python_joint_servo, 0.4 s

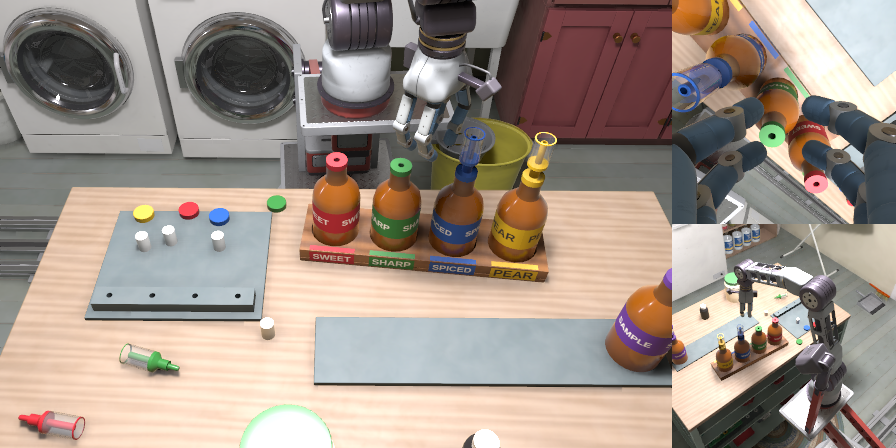R joints -5 12 96 2 71 52, 780 53 294, 0 3 -100, 68 -73 -2, 26, tips 18 -21 147, 18 21 147, -18 21 147, -18 -22 147. Torso joints 399. Base. Camera 1468 -141 862, -68 6 -73, 8 100 1
arm.servo_j([-0.092, 0.207, 1.683, 0.030, 1.246, 0.906])
arm.gripper.move(0.026)
arm.move_thumb(0.018, -0.021, 0.147)
arm.move_index(0.018, 0.021, 0.147)
arm.move_middle(-0.018, 0.021, 0.147)
arm.move_ring(-0.018, -0.022, 0.147)
torso.move(0.399)
base.move(0.000, 0.000, 0.000)

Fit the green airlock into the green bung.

arm.servo_j([0.083, 0.297, 1.674, 0.044, 1.173, 1.222])
arm.gripper.move(0.039)
arm.move_thumb(0.018, -0.028, 0.146)
arm.move_index(0.018, 0.028, 0.147)
arm.move_middle(-0.018, 0.028, 0.146)
arm.move_ring(-0.018, -0.028, 0.146)
